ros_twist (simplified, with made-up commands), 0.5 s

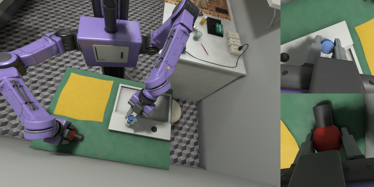R 570 -196 25, 3 9 -100, 95 -32 0, 56. L 533 88 140, 39 -38 -84, -70 -71 0, 26. Base. Camera 652 26 698, -39 18 -90, 8 98 16

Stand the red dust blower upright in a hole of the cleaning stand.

right_twist: {linear: {x: 0.000, y: 0.000, z: 0.002}, angular: {x: 0.00, y: -0.01, z: 0.00}}
right_gripper: {position: 0.051}
left_twist: {linear: {x: -0.001, y: 0.000, z: -0.002}, angular: {x: 0.00, y: 0.00, z: 0.02}}
left_gripper: {position: 0.024}
cmd_vel: {linear: {x: 0.000, y: 0.000}, angular: {z: 0.000}}
